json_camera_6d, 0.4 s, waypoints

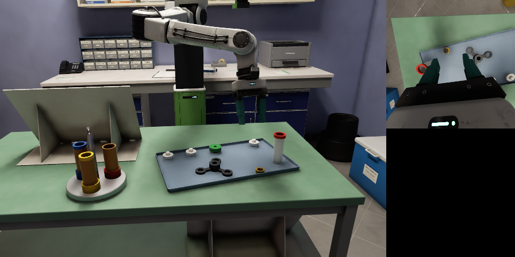R 182 -27 867, 10 99 3, -98 10 -19, 57. Base. Camera 470, -2 -93 -36
{"arm": {"position": [0.182, -0.027, 0.867], "rotation": [0.195, 0.007, -0.981, -0.976, 0.100, -0.193], "gripper": 0.057}, "base": [0.000, 0.000, 0.000]}

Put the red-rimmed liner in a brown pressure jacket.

{"arm": {"position": [0.285, -0.018, 0.914], "rotation": [0.258, 0.004, -0.966, -0.959, 0.122, -0.256], "gripper": 0.057}, "base": [0.000, 0.000, 0.000]}
